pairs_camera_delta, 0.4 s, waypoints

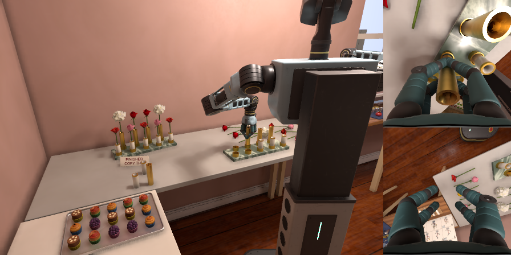R 875 -197 1324, 3 94 35, -100 1 4, 32, tips 19 -24 131, 19 24 131, -19 24 131, -19 -24 131. L 344 51 1380, 3 94 35, 80 19 -57, 0, tips 20 2 130, 19 -4 131, -19 -3 130, -19 3 131. Base. Camera 1442, -3 -94 -35

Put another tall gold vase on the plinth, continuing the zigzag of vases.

R: position x=+0 y=+0 z=+0 thumb thumb_x=+0 thumb_y=+1 thumb_z=+0 index index_x=+0 index_y=+0 index_z=+0 middle middle_x=+0 middle_y=+0 middle_z=+0 ring ring_x=+0 ring_y=+0 ring_z=+0 | L: position x=+0 y=+20 z=+8 rotation rx=+0.2 ry=+0.0 rz=+0.0 thumb thumb_x=-1 thumb_y=-4 thumb_z=-2 index index_x=+0 index_y=+7 index_z=-3 middle middle_x=+0 middle_y=+6 middle_z=-3 ring ring_x=+0 ring_y=-7 ring_z=-3 | base forward=+0 left=+0 turn_left=+0.0
